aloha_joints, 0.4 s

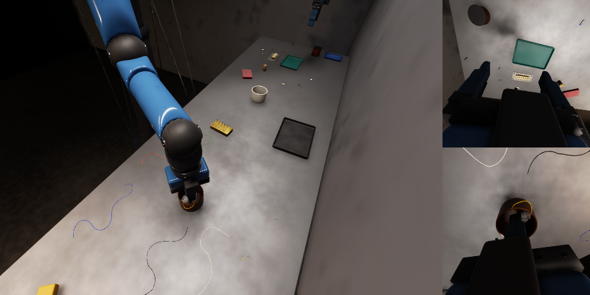R joints 29 14 77 0 -90 11, 464 -429 892, 0 0 -100, -65 -76 0, 0. L joints 45 50 46 0 -96 -45, 517 656 1061, 0 0 -100, 0 -100 0, 94. Torso joints 831. Base. Camera 648 -639 1399, -29 60 -75, 88 47 4
[0.788, 0.867, 0.808, 0.000, -1.675, -0.788, 1.00, 0.510, 0.238, 1.337, 0.004, -1.574, 0.196, 0.00, 0.831, 0.000, 0.000, 0.000]

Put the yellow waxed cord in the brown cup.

[0.788, 0.867, 0.808, 0.000, -1.675, -0.788, 1.00, 0.511, 0.245, 1.262, 0.004, -1.503, 0.194, 0.00, 0.831, 0.000, 0.000, 0.000]
